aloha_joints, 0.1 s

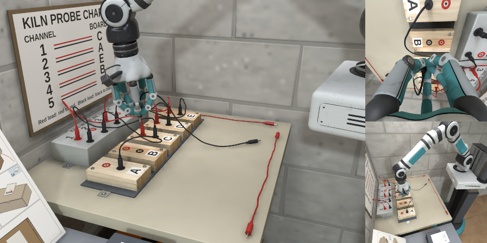R joints -23 40 90 -6 56 71, 593 204 154, -6 -11 -99, 71 -70 4, 4, tips 0 -8 145, 9 -3 142, 4 7 145, -6 13 144, -12 -7 144. Torso joints 767. Base. Camera 34 858 468, 50 -78 -38, -84 -54 0
[-0.400, 0.693, 1.566, -0.096, 0.982, 1.236, 0.03, 0.000, -0.008, 0.145, 0.009, -0.003, 0.142, 0.004, 0.007, 0.145, -0.006, 0.013, 0.144, -0.012, -0.007, 0.144, 0.767, 0.000, 0.000, 0.000]

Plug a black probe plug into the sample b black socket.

[-0.398, 0.767, 1.568, -0.114, 0.900, 1.226, 0.00, 0.000, 0.004, 0.137, -0.002, 0.001, 0.134, -0.007, -0.009, 0.131, 0.002, -0.003, 0.133, 0.002, 0.001, 0.134, 0.767, 0.000, 0.000, 0.000]
